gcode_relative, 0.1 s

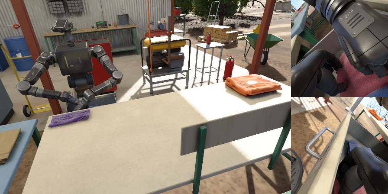R 307 11 679, -5 14 -99, 3 99 14, 0, tips 21 44 80, 18 45 123, 6 44 75, -10 41 66, -23 39 59. L 425 -20 691, 0 -2 -100, 3 100 -2, 40, tips 15 -19 124, 21 -74 125, 4 -74 125, -12 -75 121, -28 -77 109. Base. Camera 1767 213 1516, -85 22 -48, 28 96 -6

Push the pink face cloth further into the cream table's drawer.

T1 G91 G1 X-0.6 Y2.3 Z0.0
T1 M100 (index) -0.1 -1.9 -0.1
T2 G91 G1 X0.0 Y0.0 Z0.0 A0.0 B0.0 C0.0 S40.3
